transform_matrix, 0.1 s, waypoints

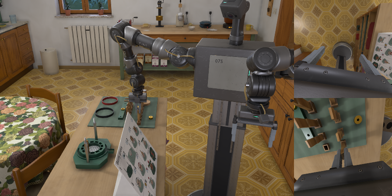R -34 -549 104, 0 0 -100, -26 96 0, 8. L 538 107 380, 0 0 -100, 0 -100 0, 110. Base. Camera 1434 46 932, -85 -31 -42, -33 94 -2
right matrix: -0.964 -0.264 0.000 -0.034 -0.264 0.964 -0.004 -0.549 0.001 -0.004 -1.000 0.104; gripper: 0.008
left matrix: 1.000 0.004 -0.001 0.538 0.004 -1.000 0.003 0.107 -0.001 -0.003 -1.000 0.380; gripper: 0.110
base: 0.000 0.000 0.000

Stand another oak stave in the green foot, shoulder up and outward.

right matrix: -0.991 -0.131 0.002 -0.009 -0.131 0.991 -0.001 -0.558 -0.002 -0.001 -1.000 0.163; gripper: 0.000
left matrix: 1.000 0.006 -0.001 0.538 0.006 -1.000 0.002 0.107 -0.001 -0.002 -1.000 0.380
base: 0.000 0.000 0.001
